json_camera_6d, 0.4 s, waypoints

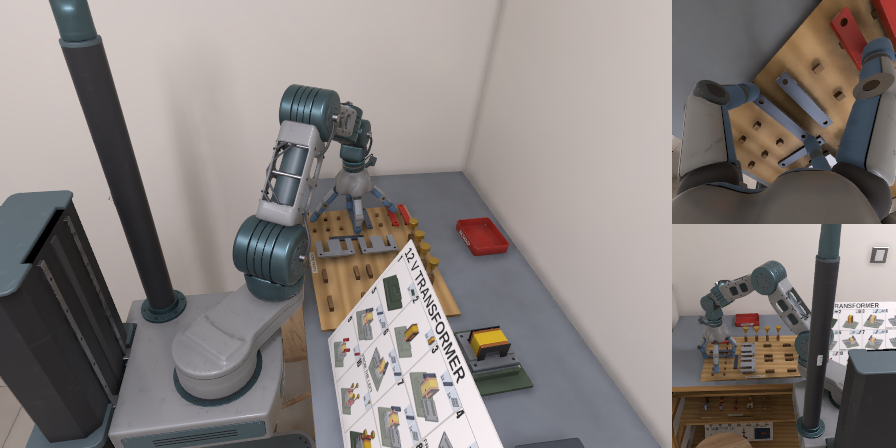R 50 -23 1256, 2 79 61, 17 60 -79, 93, tips 0 -55 158, 116 0 144, 0 56 158, -115 0 146. Base. Camera 764, 2 -80 -60
{"arm": {"position": [0.050, -0.023, 1.256], "rotation": [0.986, -0.116, 0.120, 0.166, 0.595, -0.786], "gripper": 0.093, "thumb": [0.000, -0.055, 0.158], "index": [0.116, 0.000, 0.144], "middle": [0.000, 0.056, 0.158], "ring": [-0.115, 0.000, 0.146]}, "base": [0.000, 0.000, 0.000]}

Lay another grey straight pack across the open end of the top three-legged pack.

{"arm": {"position": [0.049, -0.041, 1.242], "rotation": [0.986, -0.116, 0.120, 0.166, 0.595, -0.786], "gripper": 0.078, "thumb": [0.000, -0.053, 0.157], "index": [0.113, 0.000, 0.147], "middle": [0.000, 0.052, 0.158], "ring": [-0.113, 0.000, 0.147]}, "base": [0.000, 0.000, 0.000]}
